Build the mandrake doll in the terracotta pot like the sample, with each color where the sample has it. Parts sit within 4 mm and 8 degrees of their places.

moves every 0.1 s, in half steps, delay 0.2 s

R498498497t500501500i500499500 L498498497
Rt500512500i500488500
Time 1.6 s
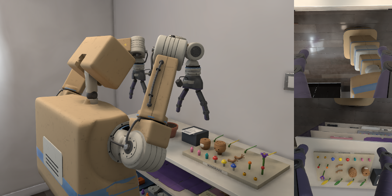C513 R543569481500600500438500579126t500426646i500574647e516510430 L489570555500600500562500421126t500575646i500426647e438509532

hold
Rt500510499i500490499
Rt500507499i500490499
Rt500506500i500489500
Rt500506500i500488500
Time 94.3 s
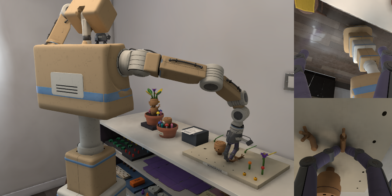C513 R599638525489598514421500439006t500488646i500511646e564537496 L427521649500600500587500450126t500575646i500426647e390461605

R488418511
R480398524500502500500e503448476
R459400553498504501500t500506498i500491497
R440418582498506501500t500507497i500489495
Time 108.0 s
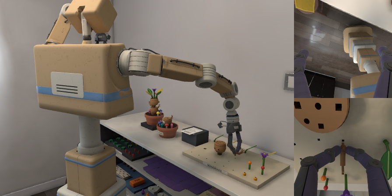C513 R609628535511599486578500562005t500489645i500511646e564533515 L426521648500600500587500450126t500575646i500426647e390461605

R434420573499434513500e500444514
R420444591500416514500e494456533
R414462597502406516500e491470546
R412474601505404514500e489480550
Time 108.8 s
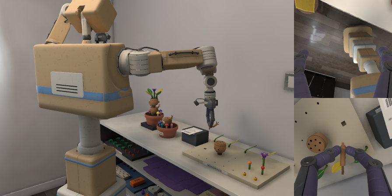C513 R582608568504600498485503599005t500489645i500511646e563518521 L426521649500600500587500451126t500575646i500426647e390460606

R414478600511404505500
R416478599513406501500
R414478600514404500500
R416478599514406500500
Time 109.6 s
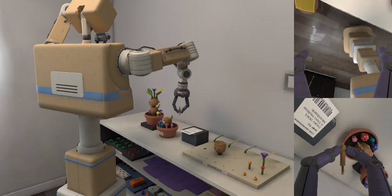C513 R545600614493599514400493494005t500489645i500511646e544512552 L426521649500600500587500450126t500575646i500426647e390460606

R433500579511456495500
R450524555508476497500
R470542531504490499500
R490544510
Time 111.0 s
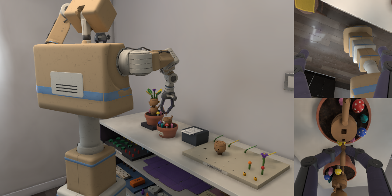C513 R530608632490598519409499458005t500489645i500511646e526521566 L426521649500600500587500450126t500575646i500426647e389460606

hold
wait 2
R498500494
R498504494498502501500
R498506494497502502500
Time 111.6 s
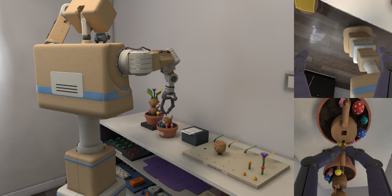C513 R530609632490598519409499458005t500489645i500511646e527521565 L426521649500600500587500450126t500575646i500426647e389460606

R498504494
R497502495
R498502494
R498502494
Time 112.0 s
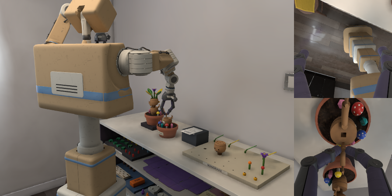C513 R530610632489598517409497459005t500489645i500511646e525523566 L426521649500600500587500450126t500575646i500426647e389460606

R498500494
R498500494
R498502494
R498504494
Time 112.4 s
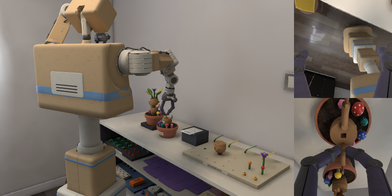C513 R530611632489598518409497459005t500489645i500511646e525523566 L426521649500600500587500450126t500575646i500426647e389460606

R498496494
hold
hold
hold
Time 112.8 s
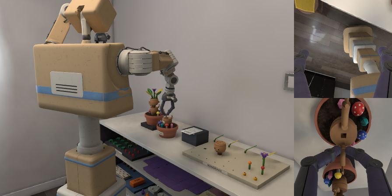C513 R530611632489598517409497459005t500489646i500511646e525523566 L426521649500600500587500450126t500575646i500426647e390460606

hold
hold
hold
R498494494
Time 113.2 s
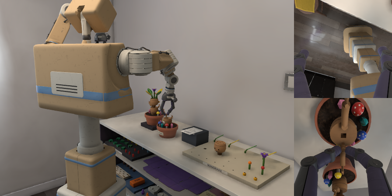C513 R530611632489598517409497459005t500489646i500511646e525523566 L426521649500600500587500450126t500575646i500426647e389460606

R497492495500502500500
R497492495502502499500
R496496498
R498500497
R497502495
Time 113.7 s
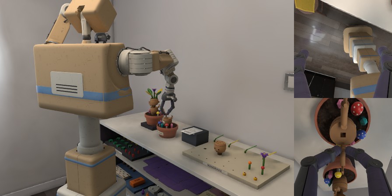C513 R530610632490598518408498460005t500489646i500511646e526522566 L426521649500600500587500450126t500575646i500426647e389460606

R498500494
R498500494
R498502494
hold
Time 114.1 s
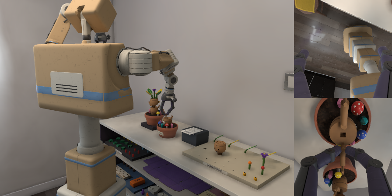C513 R530611632490598518409498460005t500489646i500511646e525523566 L426521649500600500587500450126t500575646i500426647e389460606

R498502494
R498502494
R498504494
R499504496
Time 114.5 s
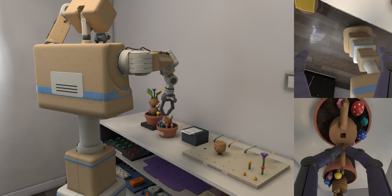C513 R530612632490598518409498460005t500489646i500511646e525523566 L426521649500600500587500450126t500575646i500426647e389460606

R499504496
R497504495
hold
hold
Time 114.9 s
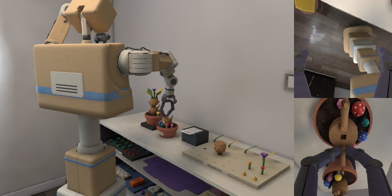C513 R530613632490598518409498460005t500489646i500511646e525525566 L426521649500600500587500450126t500575646i500426647e389460606

R498496494t500510496i500484493
Rt500504498i500493497
Rt500499500i500501500
Rt500497500i500503500
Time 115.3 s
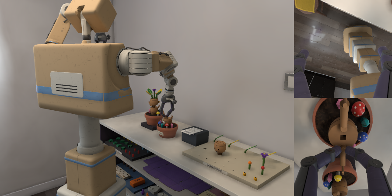C513 R530614632490598518409498460005t500489646i500511646e525525566 L426521649500600500587500450126t500575646i500426647e389460606

Rt500496500i500504500
R499494496t500496500i500504500
R499486496
R498476494
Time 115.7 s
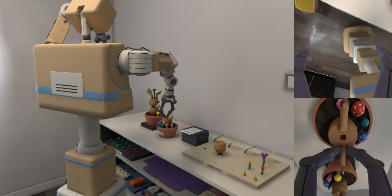C513 R530614632490598518409498460012t500485646i500514646e525525566 L426521649500600500587500450126t500575646i500426647e389460606

R498464494t500499500
R498460494t500499500i500501500
R498466494
R498478494t500499500
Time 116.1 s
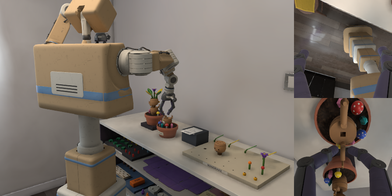C513 R530608632490598518409498460017t500483646i500517646e526520566 L426521649500600500587500450126t500575646i500426647e389460606

hold
R498494494
hold
hold
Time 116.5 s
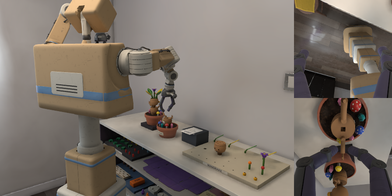C513 R530605632490598518409498460019t500482646i500517647e527519565 L426521649500600500587500450126t500575646i500426647e389460606

hold
B497496504
B492490512
B486482521
R500496490503502500500 B480475529
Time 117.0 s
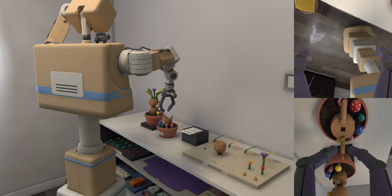C513 R530605632490598518409498459019t500482646i500517647e527518565 L426521649500600500587500451126t500575646i500426647e389460605

B475467537
B471461544
B468457548
B466454552
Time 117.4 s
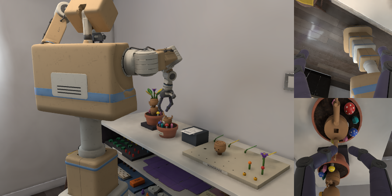C513 R526604627488598518413498451019t500482646i500517647e531518559 L421521633500600500591500459126t500575646i500426647e389460583

B464450556
R501498494 B462448558
B462448558
R503496493500500500500 B464450556
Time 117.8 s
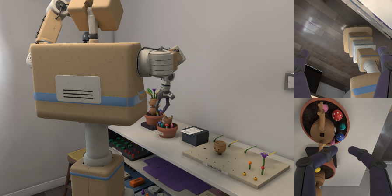C513 R521605620486598516420498440019t500482646i500517647e534518554 L416521612500600500596500472126t500575646i500426647e390460562

B466453553
B468457549
B472463542
B476468535
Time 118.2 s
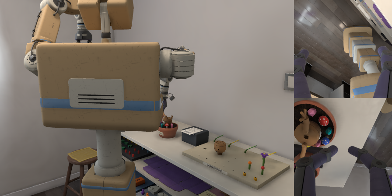C513 R516605609483598513432498426019t500482646i500517647e541519547 L415521582500600500599500490126t500575646i500426647e400460526

B482476527
B487483519
B493491511
hold
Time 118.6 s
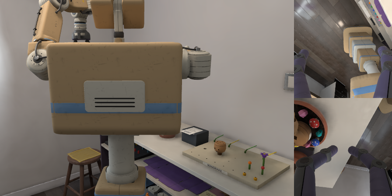C513 R515605603482598511440498420019t500482646i500517647e545519544 L417521567500600500600500500126t500575646i500426647e406461511

hold
hold
hold
hold
